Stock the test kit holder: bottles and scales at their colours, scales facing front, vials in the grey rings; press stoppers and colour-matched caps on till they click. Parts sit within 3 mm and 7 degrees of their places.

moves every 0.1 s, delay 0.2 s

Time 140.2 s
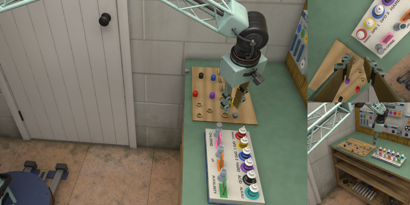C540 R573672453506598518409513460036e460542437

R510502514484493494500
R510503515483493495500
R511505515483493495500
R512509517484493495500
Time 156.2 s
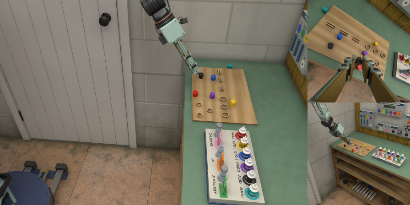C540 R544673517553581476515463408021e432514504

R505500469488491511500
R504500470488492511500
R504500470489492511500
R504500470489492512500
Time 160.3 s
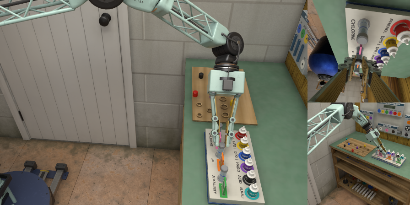C540 R558683418492571430599500488021e464564462

R499513500
R499512499
R499509499
R500505498
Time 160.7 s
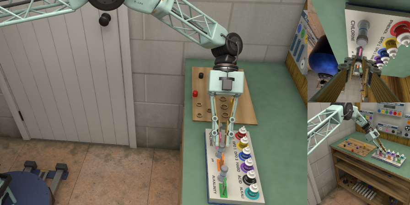C540 R558683418492570429599499488021e464566463

R500499498
R500494499
R500492500
R500494500
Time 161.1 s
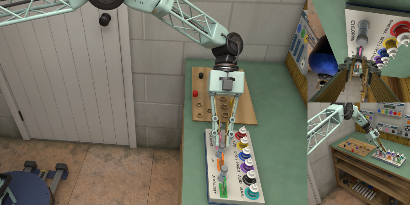C540 R558683418492571430599500489021e464564463

R500498500
hold
hold
hold
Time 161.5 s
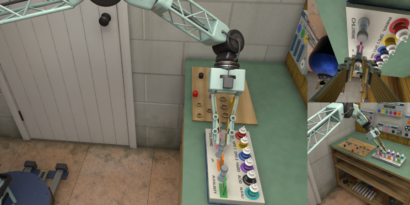C540 R558681418492572431599500488021e463562462

R500503500
R500505500
R500506500
R500504500500500500510
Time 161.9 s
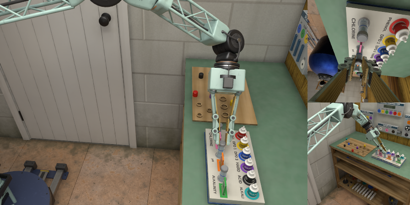C540 R558681418492572431599500488021e463562462

R500502500500500500509
hold
hold
R500499500
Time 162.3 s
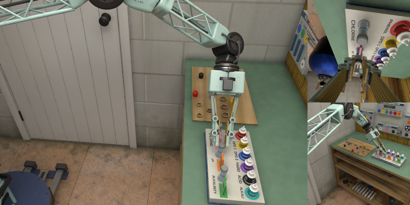C540 R558683418492572431599500488022e464564462

R500494500
R501488502
R504482509501501499500
R507481517502502497500
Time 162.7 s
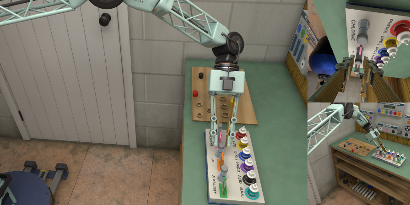C540 R558682418492572431599500488031e464563462

R509484524503505493500
R510489528505509489500
R511494526506510487500
R510496524506510487500
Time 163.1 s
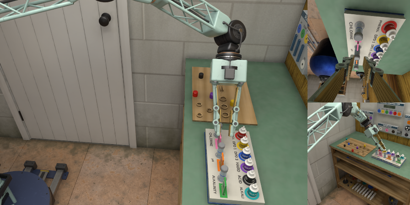C540 R561675425493574433599495484031e462559465

R509498522507510487500
R508499521507510487505
R508499519508510488500
R508499519508510488500
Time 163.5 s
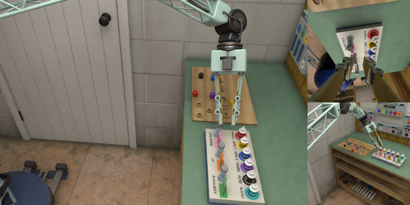C540 R565673436498580440592478468031e461555468

R507500518508511488500
R507500517509511489500
R507500517509511489500
R507500516509511489500
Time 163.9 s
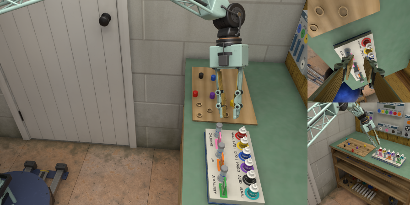C540 R568672444505586448580466451036e459550469

R507500517509511490500
R507500517509511490500
R507500517510511490500
R506499517510512491500
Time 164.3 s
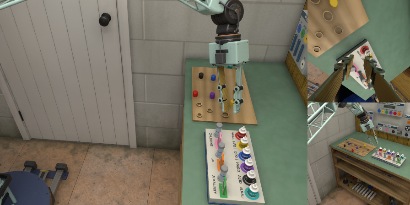C540 R572672452511590458564461434036e458545468

R507500516510512492500
R507501517510512492500
R507499517511512491500
R507500518511511491500
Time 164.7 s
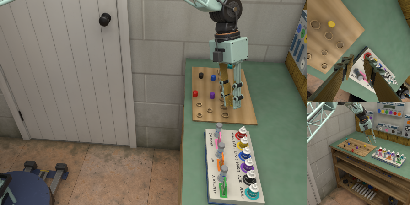C540 R575673459516593467545464418036e457541468

R507501518511511492500
R508501519511512493500
R508503520511512494500
R508503522511512493500
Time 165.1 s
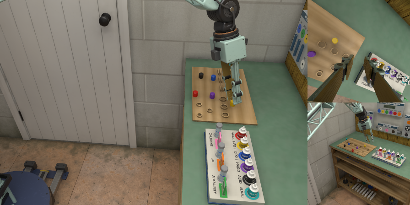C540 R578673467524595478524472407036e455537468

R509505523512512493500
R510507524512511494500
R511513527511510495500
R511519529510509496500
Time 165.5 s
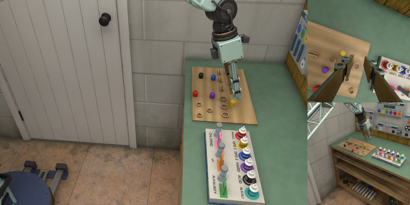C540 R581674477529595488503486401036e455537468

R508522522506505497500
R505521513
R502516507
R501510502501500499500
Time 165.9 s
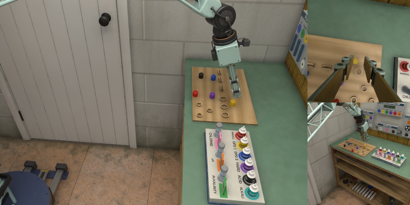C540 R586681488533594495490499401036e457543471

hold
R500501500
hold
hold
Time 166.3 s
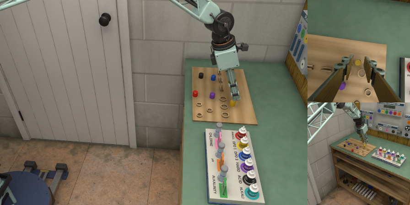C540 R586686489534594496489500401036e458547472

R500505500
R500510500
R501516500
R501517500
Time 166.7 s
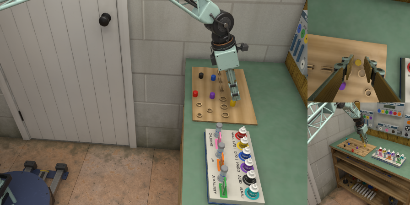C540 R586687489534594496489500401036e458547472

R500513500
R499509500
R500505500
R500504500
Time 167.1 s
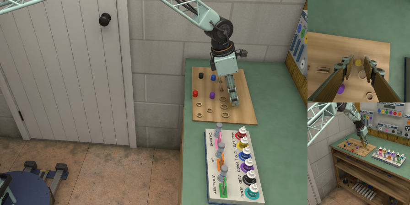C540 R587693489534594496489500401036e459552472

hold
R500500500500500500465
R500500500
hold
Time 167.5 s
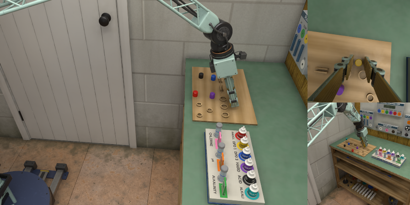C540 R586695489534594496489500401036e460553472

hold
hold
hold
R500499500
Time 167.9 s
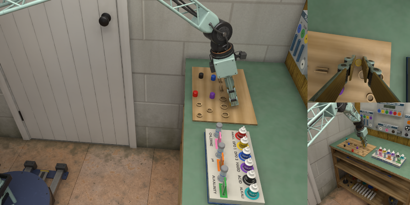C540 R586695489534594496489500401022e460553472

R500494500
R500486499
R499474496
R499466490
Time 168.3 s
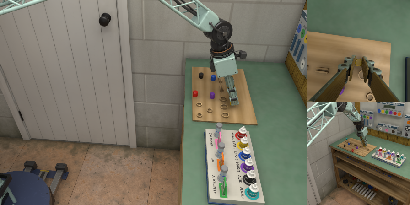C540 R586693489534594496490500401022e459552472

R498463478
R497468466
R497476455
R496483448
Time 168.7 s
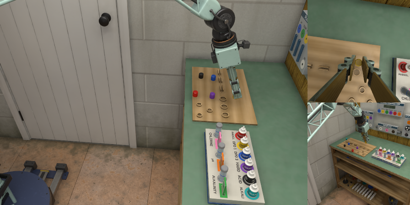C540 R586679483535594496490500401022e457541469

R496492446
R496497446
R495500446
R495500446
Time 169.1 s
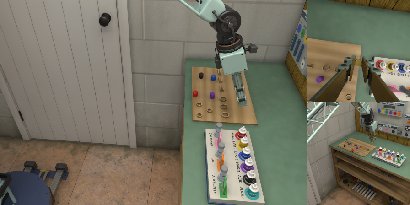C540 R584673460534594497490501401022e455532456

R496500447
R496501450
R497503460
R497503470
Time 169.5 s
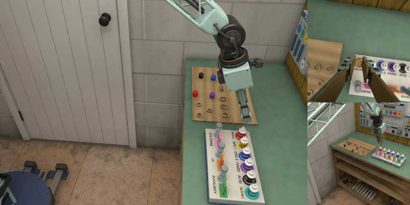C540 R582673437534594497490501401022e455529441

R498504483
R499504491
R500502497
hold
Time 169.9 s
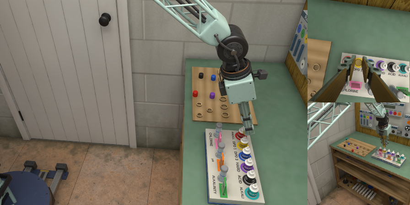C540 R581674425534594497490501401022e454529433

hold
R500502500
R500504500
R500507500
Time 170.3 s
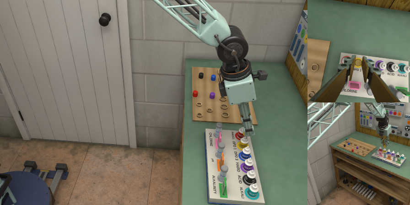C540 R581675425534594496490500401022e455530433

R499508500
R500509500
R500509500
R500509500
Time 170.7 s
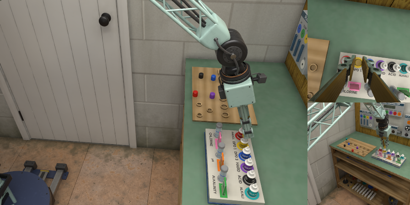C540 R581678425534594496489500401022e455531433

R500509500
R500510500
R499511500
R499512500
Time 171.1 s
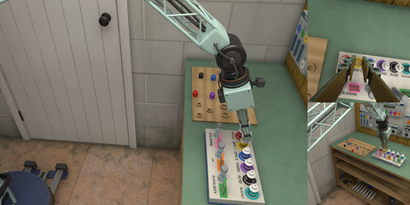C540 R581682425534594496489500401022e456534433

R499515500
hold
hold
R499510500
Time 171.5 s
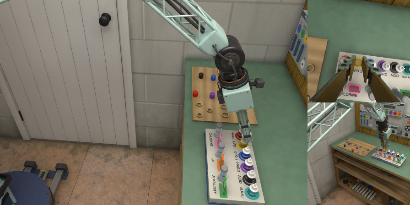C540 R581682425535594496490500401022e456534433

R499505500
R499501500
R499497500
R499495500
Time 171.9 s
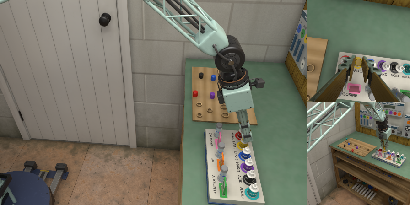C540 R581682425535594496490500401022e456534433

R500494500
hold
hold
hold
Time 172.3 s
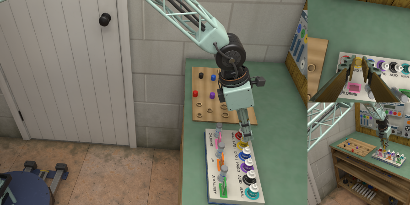C540 R581680425534594496489500401022e456533433

R499502500
R499504500
R499505500
R500504500500500501510
R500502500500500501508
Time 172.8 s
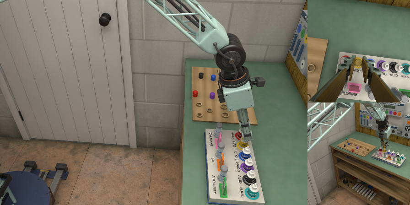C540 R581681425534594496489500401022e456533433

hold
hold
R500498500
R500493500
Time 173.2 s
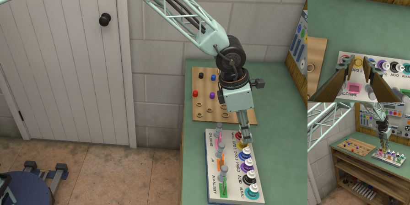C540 R581682425534594496489500401032e456534433

R500488501
R499482504
R498480510
R496482523500500500500
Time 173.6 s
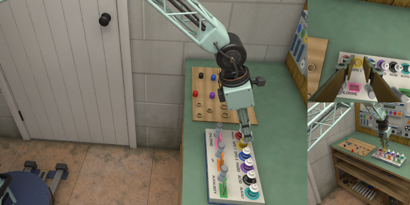C540 R581679425534594496490500401030e456532433

R493487536
R491493546
R491496551500500500505
R491499552
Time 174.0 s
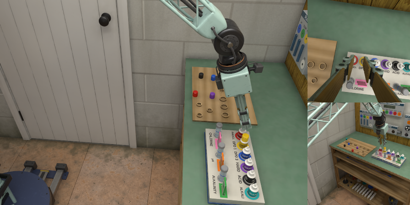C540 R579672434534594497490500401030e453526438

R490501552500500501500
R490500552
R490500552
R490500552
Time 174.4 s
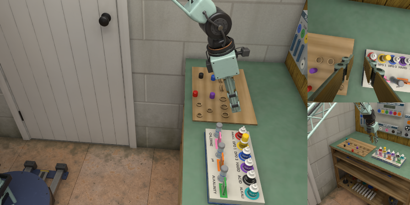C540 R575671457535594496489500401035e451522452

R490502552
R490505551
R491509550
R492518546
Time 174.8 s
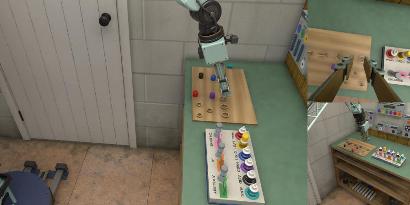C540 R570671480534594496489499401035e448521466

R492524539
R495526525
R498522513
R499516504
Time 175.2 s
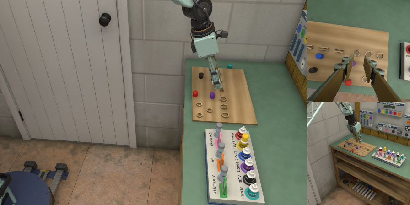C540 R566678500534594495489499401035e448526479

R500510501
R500503500
hold
hold
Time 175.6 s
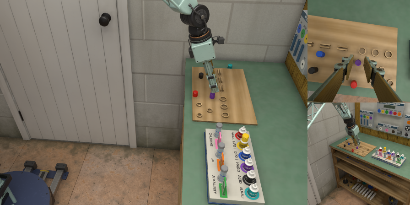C540 R566686503534594496489499401035e450531482

R499505500
R499510500
R500516500
R500517499
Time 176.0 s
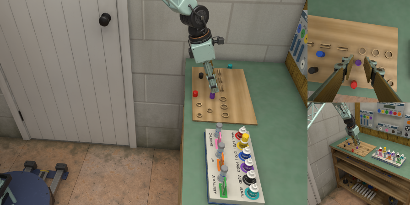C540 R566687503534594496490500401035e450531482

R500514499
R500508500
R500504500
R500504500
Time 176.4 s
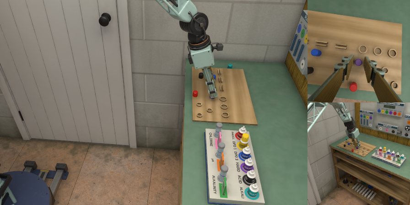C540 R566694503534594496489500401035e452536482

R500502500
hold
R500500500500500500465
hold
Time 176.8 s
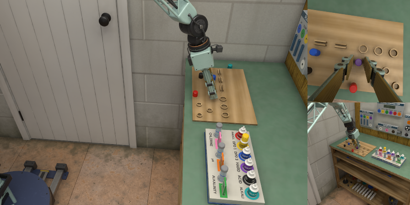C540 R566695503534594496490500401035e452537482

hold
hold
hold
hold
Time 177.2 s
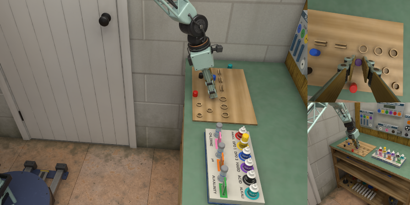C540 R566695503534594496490500401022e452537482

R500499500
R500494500
R500488500
R500477497
R501467492
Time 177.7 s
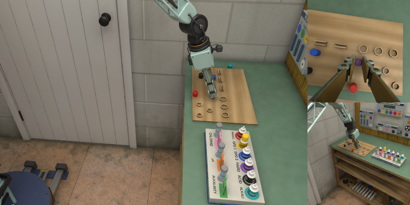C540 R566694503534594496490500401022e452536482

R502462483
R504464474
R504472463
R505478455
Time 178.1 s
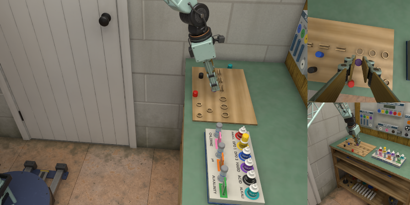C540 R566681499535594496490500401022e449527479

R506488451
R507494449
R507498448
R506500448
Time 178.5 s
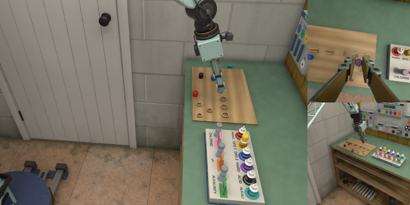C540 R568671481534594497490500401022e448520467

R506500448
R506500448
R507500448
R507500448
